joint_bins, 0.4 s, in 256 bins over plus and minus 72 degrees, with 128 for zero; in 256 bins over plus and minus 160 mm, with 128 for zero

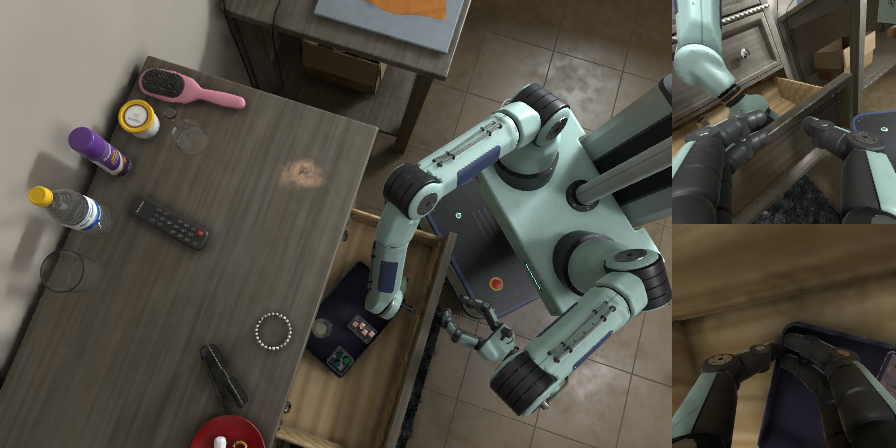R joints -11 74 8 88 -46 51 2, 514 9 37, -25 1 -97, 84 51 -21, 0, tips 0 -15 176, 15 8 176, -15 4 176. L joints -4 67 -46 137 -47 -120 93, 401 122 207, 32 -90 -29, -93 -23 -29, 44, tips 0 34 177, 15 -32 178, -15 -32 178. Torso joints 241. Camera 713 -2 1637, -8 -17 -98, -90 45 0

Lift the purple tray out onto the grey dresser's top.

125 125 124 137 122 123 128 0 128 128 128 128 128 128 128 128 128 109 114 106 121 123 129 116 74 128 128 128 128 128 128 128 128 128 128
